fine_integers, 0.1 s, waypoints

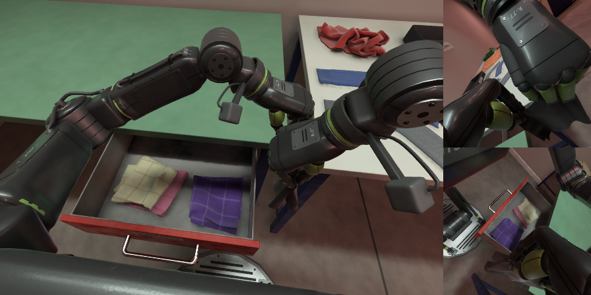R 280 -101 941, 7 -24 -97, 0 97 -24, 0, tips 15 36 125, 22 50 126, 3 49 126, -13 47 122, -28 49 110. L 382 -104 938, 0 -25 -97, -1 97 -25, 1, tips 16 -36 126, 22 -50 126, 4 -52 126, -12 -47 122, -28 -49 109. Base. Head 7 56. Camera 93 7 1296, 56 7 -83, 12 -99 0
27974,-10069,94120,-182,30481,-3676,0,1467,3616,12510,2247,5027,12554,288,4901,12603,-1270,4714,12193,-2799,4937,10957,38239,-10374,93821,-83,31155,-3904,74,1618,-3572,12579,2187,-5045,12558,440,-5249,12607,-1241,-4739,12196,-2791,-4900,10900,0,0,0,1216,9710

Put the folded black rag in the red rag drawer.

28077,-10057,90962,-196,30502,-3587,0,1656,5677,11776,2031,4028,12187,415,4232,12279,-1267,4695,12183,-2780,5026,10956,38371,-10426,90712,-94,31149,-3525,0,1691,-6001,11673,2003,-3902,12085,473,-4556,12275,-1232,-4725,12176,-2781,-4964,10899,0,-54,-2,1140,9747
